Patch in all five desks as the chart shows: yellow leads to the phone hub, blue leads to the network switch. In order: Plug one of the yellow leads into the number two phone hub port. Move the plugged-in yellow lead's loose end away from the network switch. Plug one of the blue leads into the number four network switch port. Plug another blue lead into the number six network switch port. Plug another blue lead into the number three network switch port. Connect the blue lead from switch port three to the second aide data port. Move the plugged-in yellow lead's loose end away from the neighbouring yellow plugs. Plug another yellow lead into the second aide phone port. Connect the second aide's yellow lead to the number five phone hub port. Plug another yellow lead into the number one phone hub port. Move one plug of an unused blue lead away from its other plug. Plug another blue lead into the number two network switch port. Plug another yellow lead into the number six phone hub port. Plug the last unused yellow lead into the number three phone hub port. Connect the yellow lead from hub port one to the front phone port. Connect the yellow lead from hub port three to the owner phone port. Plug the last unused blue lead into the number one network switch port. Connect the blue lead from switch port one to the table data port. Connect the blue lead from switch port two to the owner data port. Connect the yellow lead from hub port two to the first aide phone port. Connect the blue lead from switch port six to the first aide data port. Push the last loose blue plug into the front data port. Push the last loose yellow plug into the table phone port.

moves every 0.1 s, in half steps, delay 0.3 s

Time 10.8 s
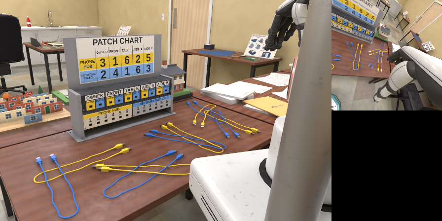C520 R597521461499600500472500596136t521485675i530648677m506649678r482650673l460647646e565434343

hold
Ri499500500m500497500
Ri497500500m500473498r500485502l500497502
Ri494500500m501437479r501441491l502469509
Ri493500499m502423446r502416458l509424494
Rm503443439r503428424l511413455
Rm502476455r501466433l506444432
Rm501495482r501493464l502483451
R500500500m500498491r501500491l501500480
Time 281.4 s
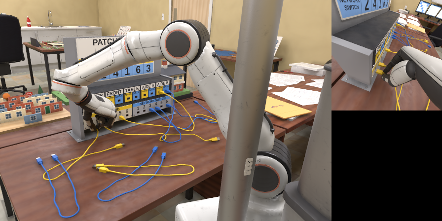C520 R433607489477593527577501563000t521554676i523574679m509561597r486557586l471557578e514514408

R485494511m500501496l500501497
R485496511
R487494511m500502498r500502498l500501498
R486494513
hold
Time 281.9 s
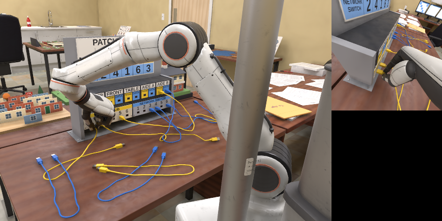C520 R431607490477593527578501563000t519555675i523576679m509563590r486558581l469559573e512515409

Rr499502499
hold
hold
R496494507t506533486i508460480m500500501r500500501l500500501
R504496501t504512495i503483492m500499506r500500504l501500504
R504496501t502489501i499513500m500496509r500497512l501497509
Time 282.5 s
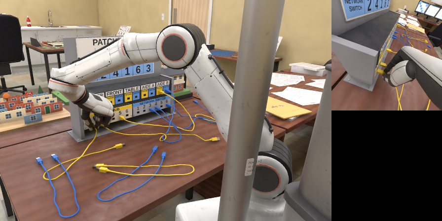C520 R431607490477594527578501562000t519555675i523576679m509564590r485561579l469559572e511516409

R502490500502498500500t501480501i498520499m500499508r500499508l501497510
R500474502t501479502i498524499m500500504r500499505
R499462496t500487501i498516499m500500503r500500503l501499504
R516454477500506500500t500497500i499511500m500500503
R542452457498516500500t500501500i499505501m500500503r500500503
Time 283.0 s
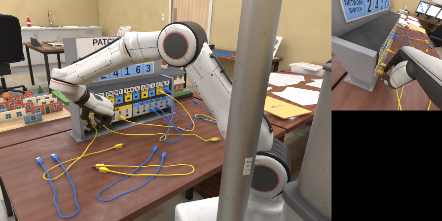C520 R431604490476593528577501564020t521536676i522592677m509562599r486559589l469556583e513514408

R572462444497524497500i500499501m500500503r500499502
R596476444495532495500i500497500m500500503
R612488445493538494500i500496500m500500503r500499501
R615494452491542496500i500497500
R618500455489544495500
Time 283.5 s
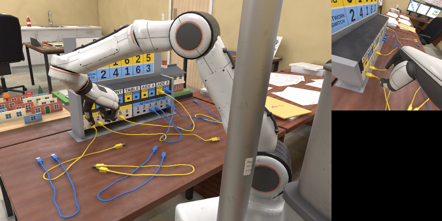C520 R448595477483594530589501546023t521535677i521599678m509561604r486557593l470555584e522507403

R618506457489546495500
R617514459489546495500
R615522459489544495500
R615530459489540495500
R609536461491534496500
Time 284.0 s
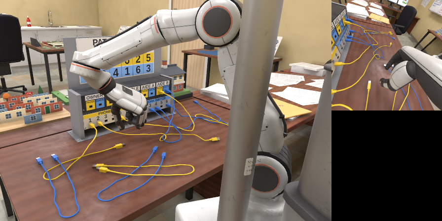C520 R480597465496597526600502508023t521536677i521597678m509561605r486557593l470555584e535500399

R586546470492526498500
R552552480496516499500
R525546490497508497500
R509534496
R504518499
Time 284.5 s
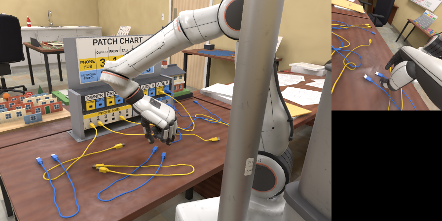C520 R502609457502598521599501484022t521536677i521597678m509561605r486557593l470555584e544498398

hold
R502498500
hold
Rt500502500i500497500
R504502501500498500500t500501500i500498500
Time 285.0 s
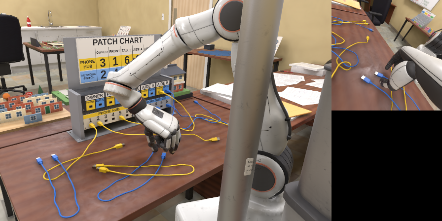C520 R502612457503598520599500484022t521536677i521597678m509561605r486557593l470555584e542498399

R505504503500496500500t500501500m500501499r500500499l500500499
R507506504t500504500i500497500m500501501r500500501l500500501
R507506504502496500500t500501500i500498500m500501500r500500499l500500499
R507508504t500502500i500498500m500500501r500500501l500500501
R507506504500496500500t500501500i500498500l501500500
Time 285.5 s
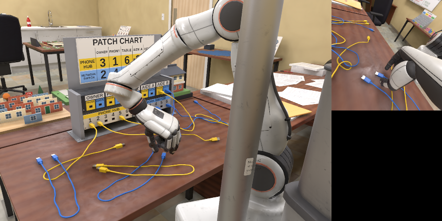C520 R503614457503598520599500486019t521538677i522595678m509562605r486557593l470555584e542498399

R506508501m500500499r500500499l501500499
R502508500m499500500r500501500l501500500
R502508500r500500501
R502506500r500500501l500500501
R502508499m500500501
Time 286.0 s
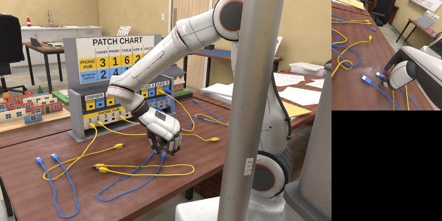C520 R504616458503598520599500488016t521540677i522593678m509562604r486557593l470555584e542498399

R502508499
R502508500
R502508500
R502508500
R502498500
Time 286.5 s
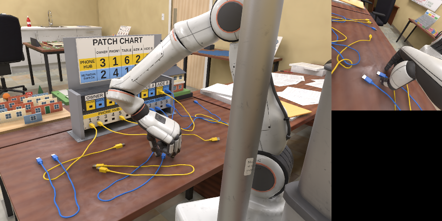C520 R504618458503598520599500488016t521540677i522593678m509562605r486557594l470555585e541499400

R502498499
hold
Rm499500500
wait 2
R502500500i501499500
R502502500t500505500i501494500
R502506500
Rt500505500i501494500
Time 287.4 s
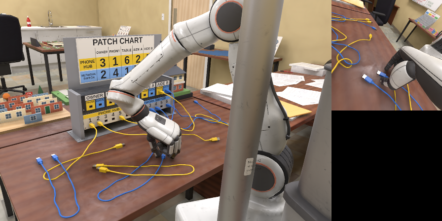C520 R504619458503598520599500488016t521540677i522592678m508562605r486557594l470555585e541499400

Rt500505500i501494500m499500500
Rt500506500i501495500
Rt500506500i500494500
R504508499499504498500t500508499i500494500
R504510499499506498500t500509499i500494500m501500500
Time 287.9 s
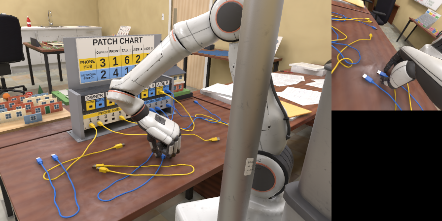C520 R503619458501598520599501488008t521543677i524583679m507562605r486557594l470555585e541499400

R506512500t500509499i500494500
R508514500t500505499i500498499
R508516500t501510497i501493497m500500499r500500499l500500499
Rt501515495i501489495m501500495r500500496l501500496
Rt501519495i501486495
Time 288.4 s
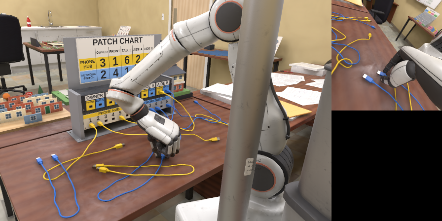C520 R503619458501598520599502486004t521545678i524578680m508562605r486557594l470555585e541499400

Rm501500495r500500496l501501496
R508512500t502522494i503483494m500500496r500500496l501501496
R508504500t503534488i505472487m500500496r500500496
R507492498t505543482i507464481m500500496r500501496l500501497
R504478499m500500496r500501496l500501497
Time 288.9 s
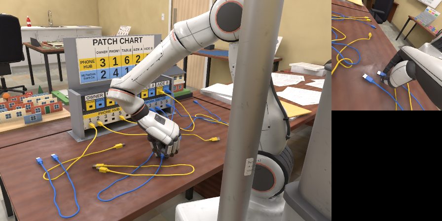C520 R503619458501598520599502486002t521545677i523575678m509562599r486557589l470556580e541499400

R502470500t506535487i505467484m500500496r500501496l500501497
R502480500t506527491i504474489m500500496r499501496l500501497
Rt506520495i503481493m500500496r499501496l500501497
Rt506520494m500501496
Rr500502498l500501498
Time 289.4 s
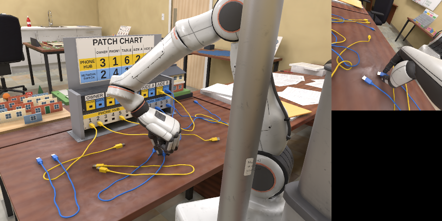C520 R504615458503598519599500486000t519548677i524576678m509562593r486558583l470558575e543498399

R502498500m500502498l500501499
R506496501r500502499
R517488504
R535482509502504500500
R556482514500514500500
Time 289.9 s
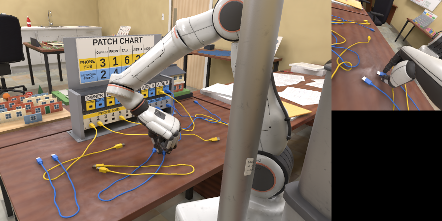C520 R504614458503598520599500486001t521548677i525577679m509564588r486560579l469559572e543498399

R572484518500524500500t504521494i502478491m500500501r499501500
R580486520500534500500
R582488520500542500500t505525492i504474489
R579492522500544498500t506530490i506471487
R575496521500546498500t506534487i506467484
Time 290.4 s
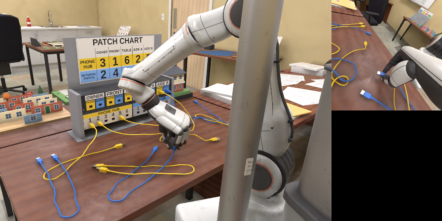C520 R520610462505598519595501469002t520547677i523577679m509564589r485561579l469559572e551496398

R574500518500546498500t506537485i507464482
R577502521500544498500t507541483i508461480
R585506523500544498500
R585512521500538498500
R576518519500528498500
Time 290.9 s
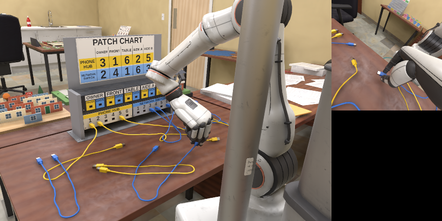C520 R539609467512598516577501436001t521548677i524576678m509564589r485561579l469559572e554497402

R554520513500516498500
R527524507
R508522502
R500512498
R500502498t507539484i507463481
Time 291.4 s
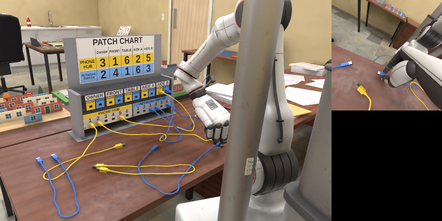C520 R558614472516598511556500417001t521548677i523576678m509564589r485561579l469559572e556498408

R500498498500500500500t506532488i506469485m500500499r500501499
Rt505525492i504476490m500501497r500502498l500501498
R500500500t505519494i503480492m500501498r500501498l500501499
R500504500r500500499
R500508500m500499501l501499501
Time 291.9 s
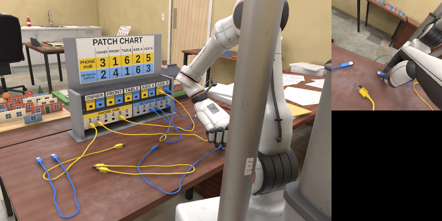C520 R558616472516598511557500418001t521548677i523577678m509564589r485561579l469560572e556498409

R500508498
R502508499
R502508499
R500508500
R500508500
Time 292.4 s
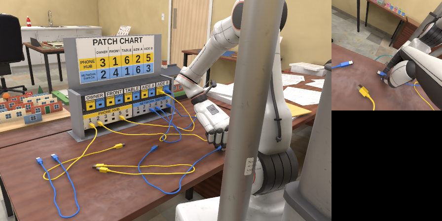C520 R558618472516598511557500418002t522547677i523577678m509564588r486561578l468560571e555498410

R500508500
R502498499t503523493i504476490m500500501r500500501l501500501
hold
R500500500
R500500500
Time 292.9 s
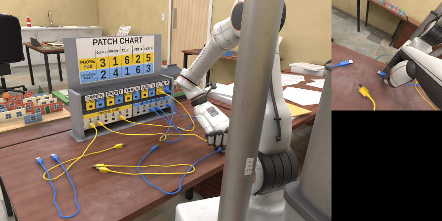C520 R558619472516598512557501418002t522547677i523577678m509564588r486561578l468559571e555498410

hold
hold
Rt502512497i502487496
Rt501500500i500499500
Rt500499500i500501500
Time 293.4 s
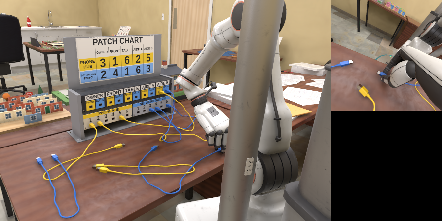C520 R558619472516598511557500418002t521547677i523577678m509564589r486561579l469559572e555499410

Rt500498500i500501500
Rt500498499i500502499
Rt500497500i499502500
Rt500493500i498512499m500497504r500497504l501498504
Rt500487499i498517499m500499505r500498504l500498504
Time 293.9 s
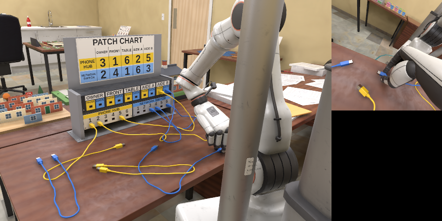C520 R558619472516598511557500418006t521545677i523579679m509564589r486561579l469559572e555498410

Rt500484499i499516499m500498510r500497509l501497508
Rt500489499m500500507r500500506l500499505
Rt500500501i500503500r500499504
Rt500506501m500500503r500500503l501500502
Rm499500503r500500503l501500502
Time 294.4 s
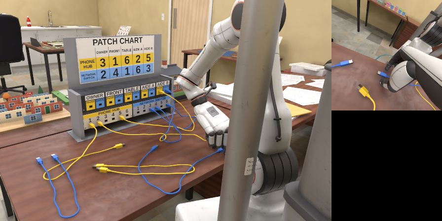C520 R558619472516598511557500418029t521529676i521597678m509562598r486558588l469556579e555499410

Rt500505500m499500503r500500503l501500502
Rt500503499m500500503r500500503l500500502
Rt500503499m500500503r500499502l500500502
Rt500502500m500500503r500499502
Rt500499500l501499501
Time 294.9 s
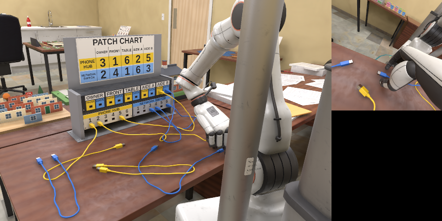C520 R558619472516598511557500418022t521536676i522598678m509561603r486558592l469556583e555498410

R500494500l501499501
R499486498t500499500
R497480497
R499480498
R499480498
R499480496
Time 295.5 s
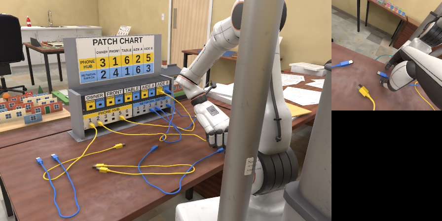C520 R557616471516598512557500418022t521536676i522598678m509561605r486557594l470555584e555498409

R499484498
hold
hold
hold
hold
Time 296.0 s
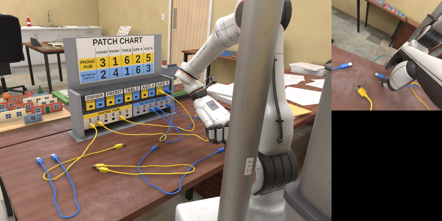C520 R557612471516598512557500418022t521536676i522598678m509561605r486557594l470555584e556497406

R500480498
R496462499
R476450498500494500500
R449448498500484500500
R419454496500474498500
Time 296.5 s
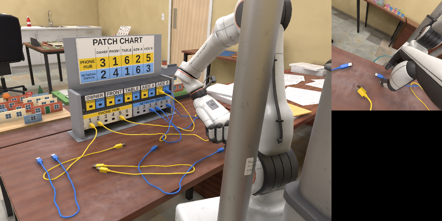C520 R557610471516598511557500418022t521536676i522598678m509561605r486557594l470555584e557497405

R396462495500466498500
R382474495500460500500
R380484495500456502500
R380500493500454502500
R380512493500454502500
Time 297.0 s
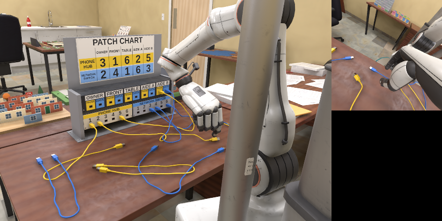C520 R533597470513598516576500435022t521536676i522598678m509561605r486557594l470555584e553497402

R382528493500458502500
R392538496500464502500
R420548497501474502500
R453552497501484504500
R480546497
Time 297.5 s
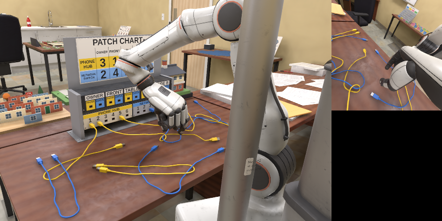C520 R504601469508598518594499466022t521536676i522598678m509561605r486557594l470555584e538501406

R496532499
R502516499
R502504499
hold
hold
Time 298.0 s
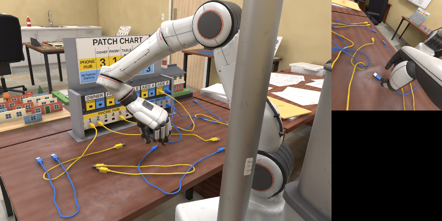C520 R494612469505598519597499476022t521536676i522598678m509561605r486557594l470555584e533503408

R501500502500504500500t500504500i500497500
R499504506500514500500
R496506507500520500500i500497500
R498508508500522500500i500496500
R498506508500524502500t500499500i499500500r500500499
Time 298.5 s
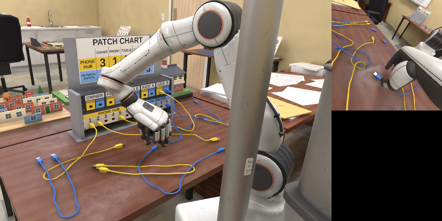C520 R494612469505598519596500473020t522538676i522597678m509561605r486557594l470555584e532504409

R498506508500524502500t499500500i500498500r499500500
R499506506500520500500t500501500i499500500r500500499
R499508504500512500500t500501500i500499500r500500501
R500506502r500500499
R502508500m500501499l500500499
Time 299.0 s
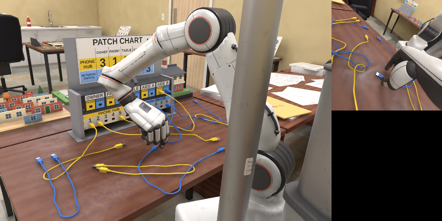C520 R493615472509598518588500453017t521539676i522595678m509561605r486557594l470555584e528508415

R502508499m500501500r500501500l501500500
R502508499r500500499l500500499
R502508499m500500499
R502508499r500500498
R502508499l501500499
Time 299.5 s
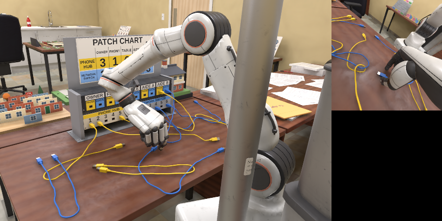C520 R493617472510598517586500450017t521540676i522595678m509562604r486557593l470555584e527509416

R502506500m500500499
R502498499
hold
hold
R502498500
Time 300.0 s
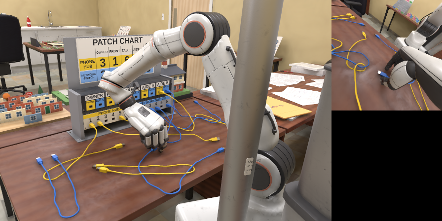C520 R493619472510598517587500450016t522541676i522594678m509562603r486557591l470555583e526509416

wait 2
R502502500t500502500i500498500
R502504499t500506499i500494499m500500498r500501498l500501499
R502504499t501511497i501489497m500500495r500500496l500501497
Rt501514497i501488497r500500496l501501496
Ri501491498m500500496r500500496
Rm500500496r500501496l501501497
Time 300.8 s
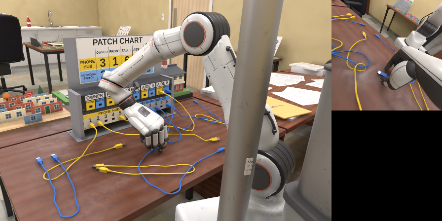C520 R493619472510598517587500450013t522542676i522591677m509562601r486558591l470556582e526509416

R502502499500504500500t500505499i501495499m500500496r500501496l500501497
R502504499500506500500t500506499i501494499m500500496r499501496l500501497
R502508500500504500500t500507498m500500496r499501496l500501497
R502510499i500493498m500501496l500501497
Rt501507499i501492498r500501497
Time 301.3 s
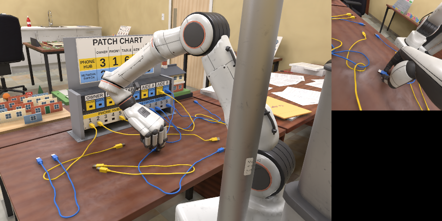C520 R493619472510598517585500448000t522552674i523583676m509562594r486558584l470558576e526509417

Rm500502498r500502498l500501498
hold
Rt500507498r499502499
R504510499t501511496i502488496m500500501
R504500499t502523492i504477491r500500501l501499501
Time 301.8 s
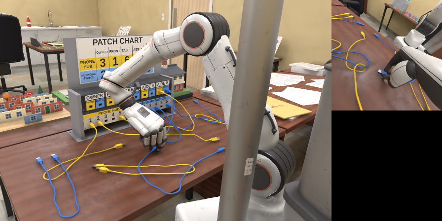C520 R493619472510598518585501447000t522552675i523583677m510564589r486560580l469559572e526509417

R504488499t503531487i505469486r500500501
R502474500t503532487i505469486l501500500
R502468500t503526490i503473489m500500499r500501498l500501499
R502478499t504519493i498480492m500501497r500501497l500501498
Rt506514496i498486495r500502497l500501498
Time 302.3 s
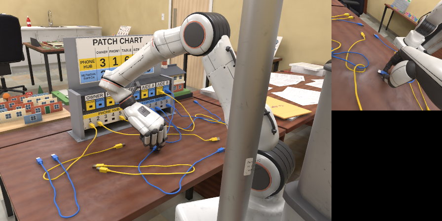C520 R493617472510598517585500447000t521554675i528582677m510564590r486560581l469559573e527509416

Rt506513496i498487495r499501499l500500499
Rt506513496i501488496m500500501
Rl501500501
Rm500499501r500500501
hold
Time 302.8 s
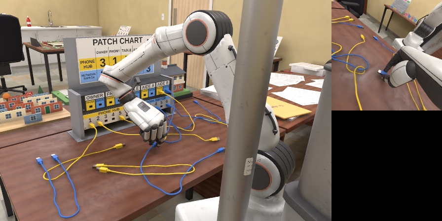C520 R493614472510598517585500447000t522552675i523582677m510565588r485562578l468560571e528508416

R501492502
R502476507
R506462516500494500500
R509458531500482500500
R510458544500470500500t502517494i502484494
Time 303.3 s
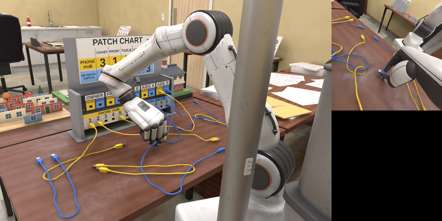C520 R493611473510598517585500448000t523552675i523582677m510564588r486562579l469560572e528508416

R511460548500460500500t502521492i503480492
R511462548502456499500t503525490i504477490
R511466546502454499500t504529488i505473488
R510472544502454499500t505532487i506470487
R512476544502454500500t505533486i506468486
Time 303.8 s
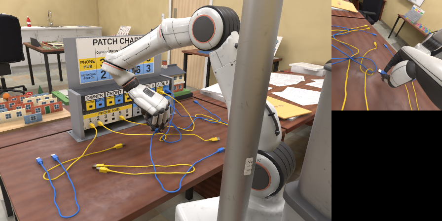C520 R495601484504598519597500474000t522552675i523582677m510564588r486562579l469560572e533505413

R512480544502456500500
R514484545502456500500i506468485
R511488546502454500500
R510490550502454500500
R511496554502454500500
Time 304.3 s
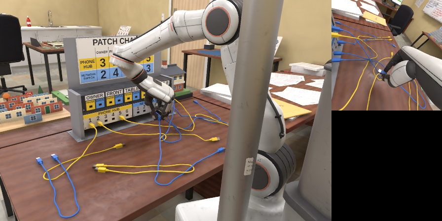C520 R497596497496598519598500518000t523553675i523582677m510564588r486562579l469560572e540501408

R514500559504456501500
R510506560504460501500
R502514558502468500500
R495520546502480500500
R491522529
